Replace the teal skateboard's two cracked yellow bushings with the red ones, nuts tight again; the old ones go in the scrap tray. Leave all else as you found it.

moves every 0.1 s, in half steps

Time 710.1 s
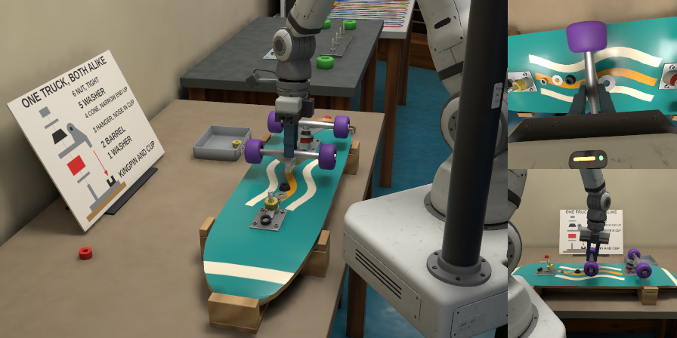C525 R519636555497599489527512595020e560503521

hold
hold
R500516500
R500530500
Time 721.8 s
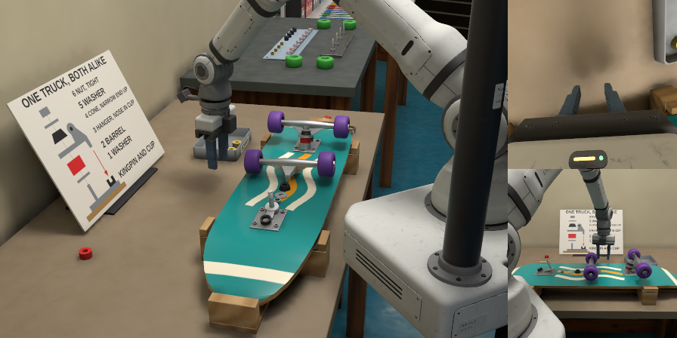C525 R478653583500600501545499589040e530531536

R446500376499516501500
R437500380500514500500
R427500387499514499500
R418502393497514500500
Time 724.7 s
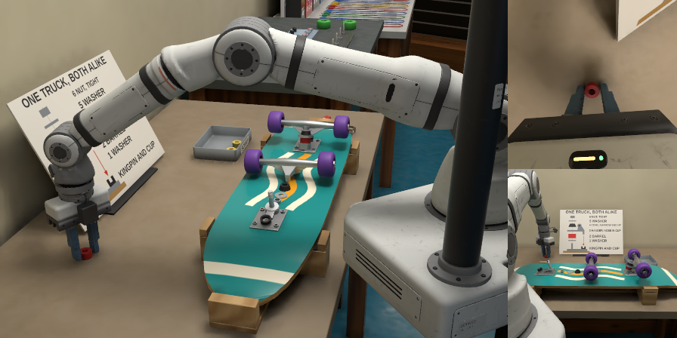C525 R416667510500600500572500569024e497564499

hold
hold
R500500500500500500492
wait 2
R500488500
R504472501
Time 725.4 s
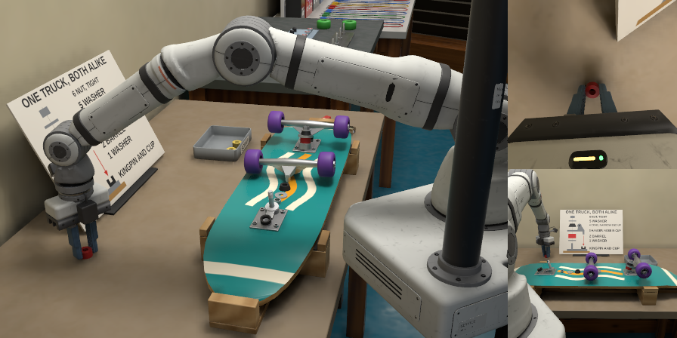C525 R416666510500600500572500569023e497563499

R523438500
R545410501
R565392498
R581390497
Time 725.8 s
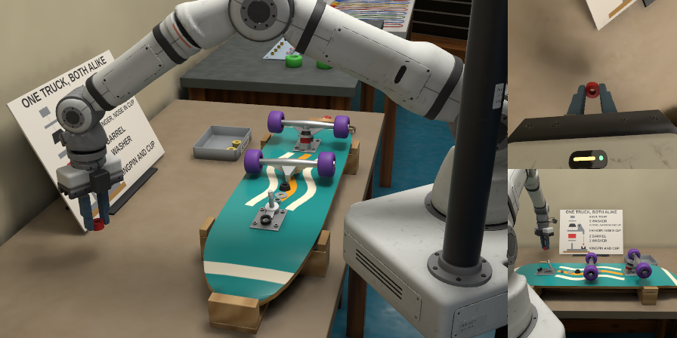C525 R423651510499600500572500569023e504546498

R589394497500498497500
R596398498501496496500
R608416499504490496500
R619434499509484494500
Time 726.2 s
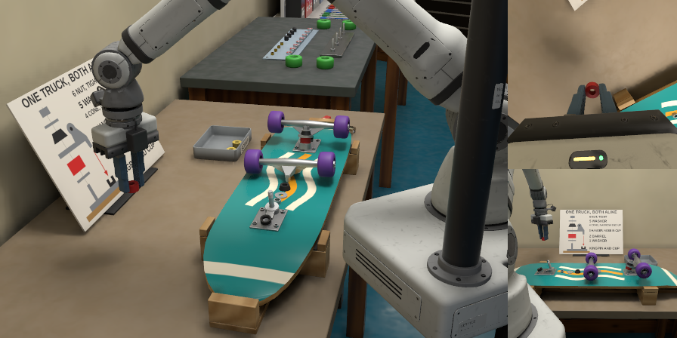C525 R445629510500600502569498573023e521522497

R632460500511476492500
R637478500513472490500
R640492500514468489500
R640494500514468489500
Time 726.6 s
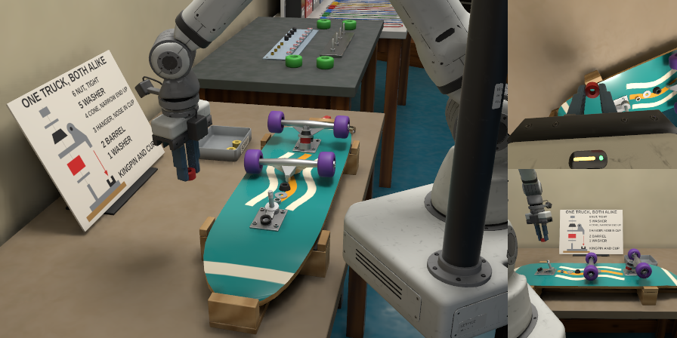C525 R469625510504599510555489583023e539507494

R640496500514466489500
R639498502514468489500
R630504502514470492500
R615508500513472493500
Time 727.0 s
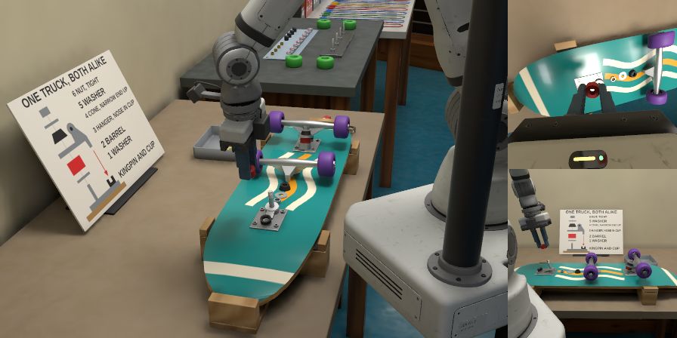C525 R500625510506597522532477592023e556498490

R572506500509482494500
R528502500
hold
hold
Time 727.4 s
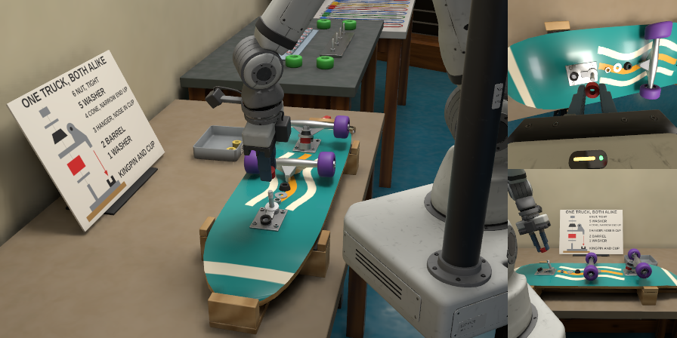C525 R506625510507597525527474593023e561496489

R500500500
hold
hold
hold
hold
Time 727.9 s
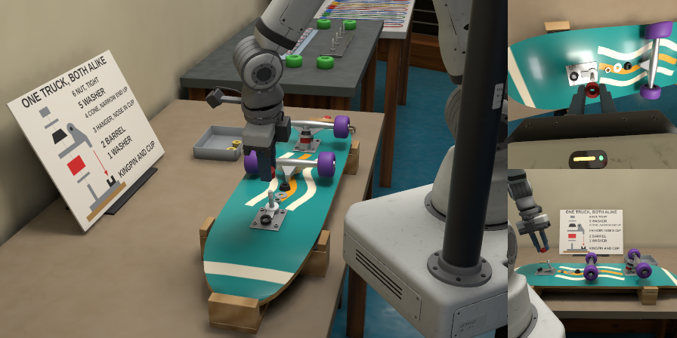C525 R506625510507597525527474593023e561496489

R501524507
R501548513
R503550514
R503534509
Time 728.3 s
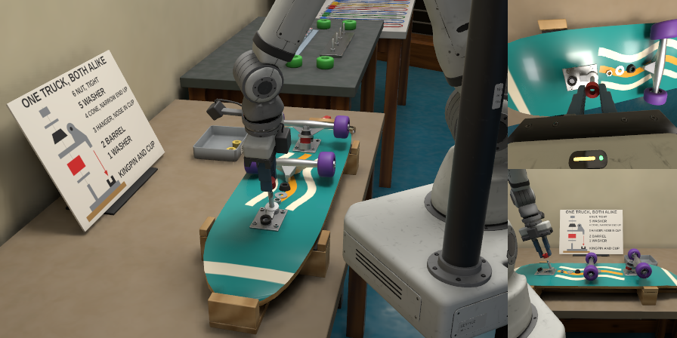C525 R506632512507597525527474593023e554498491

R504520504
R501516504
hold
hold
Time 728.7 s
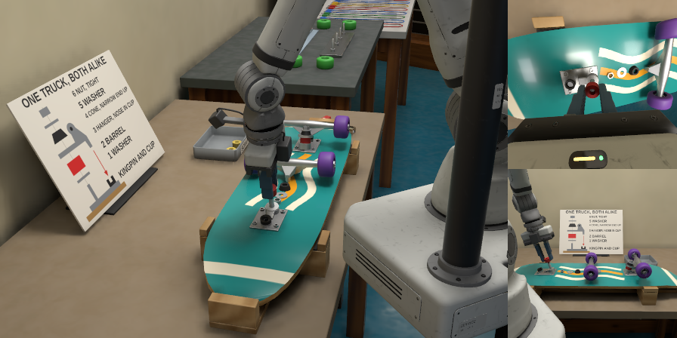C525 R507636513507597525527474593023e551500492

hold
hold
hold
R501514504
R501528507
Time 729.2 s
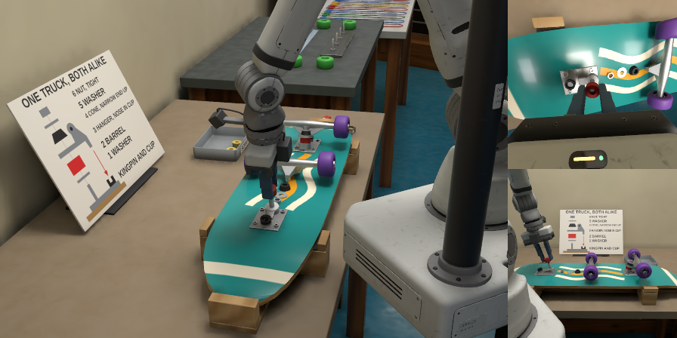C525 R507637513507597525527474593023e551500492

R501536510
R501532510
R501522507
R500516506
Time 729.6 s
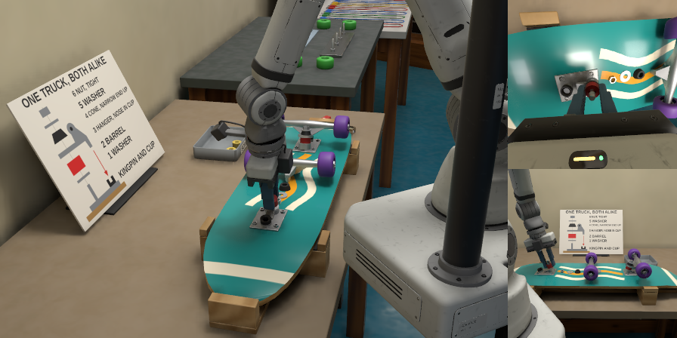C525 R507643515507597525527474593023e545503494

R500508503
hold
hold
R500500500500500500510
R500500500500500500509
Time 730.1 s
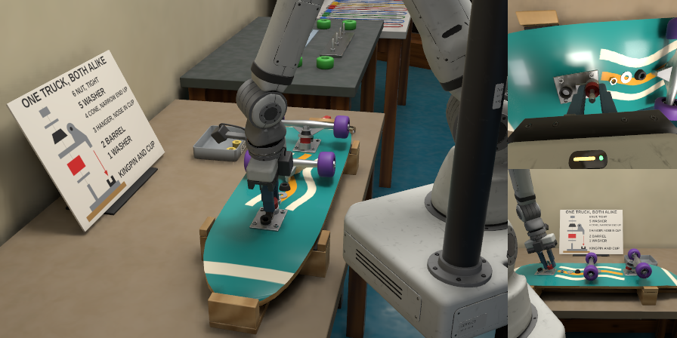C525 R507644515507597525527474593023e544503494

hold
hold
R500500500
hold
R500488497
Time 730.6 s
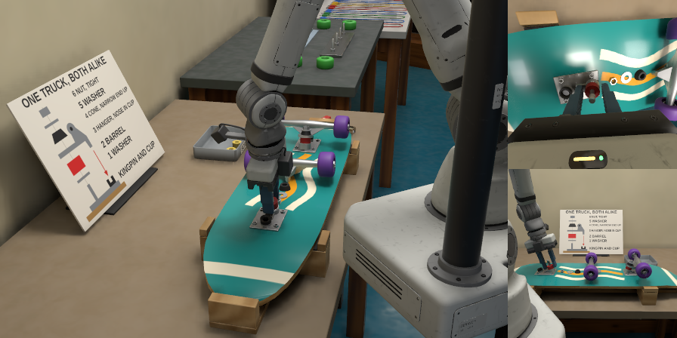C525 R507644515507597525527474593032e544503494

R499468493
R496452487
R496448484
R503454509496500501496
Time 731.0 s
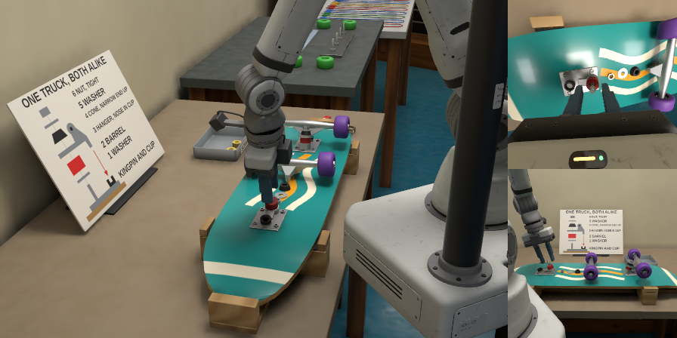C525 R507636513507597525527474593032e551500492

R515462550487500504500
R527476591479500507500
R532488614473500507500
R534498623473500507500
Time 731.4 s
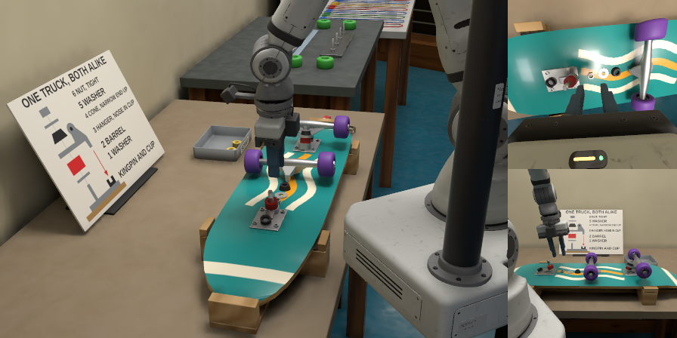C525 R510631525504599514528485595028e560497500

R535504625473500507500
R535516616474498508500
R531530604476498507500
R522532574484498504500
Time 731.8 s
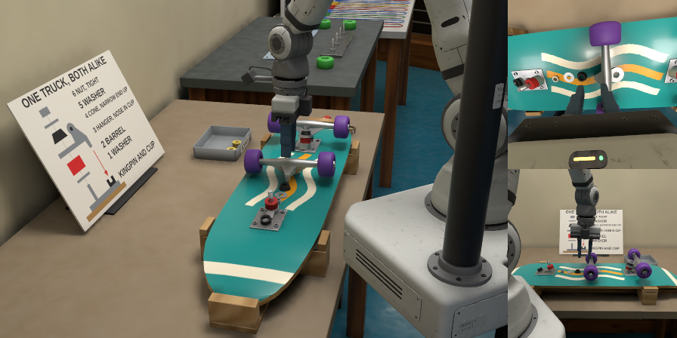C525 R517632549498600494528506596028e561501516

R509518535493500501500
R503504506
R500498497
R500500500
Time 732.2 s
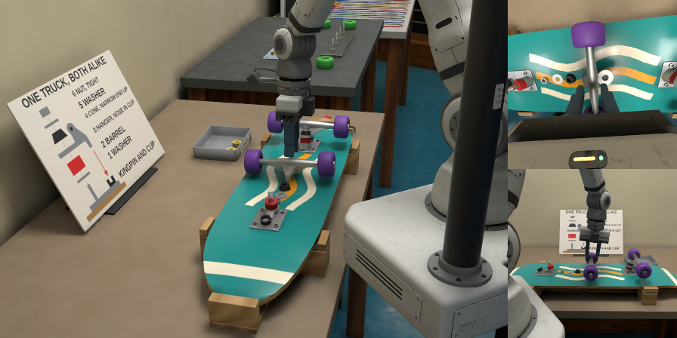C525 R519636555497599489528511595028e560503521

hold
hold
R497520500499500496500
R494538500496498493500
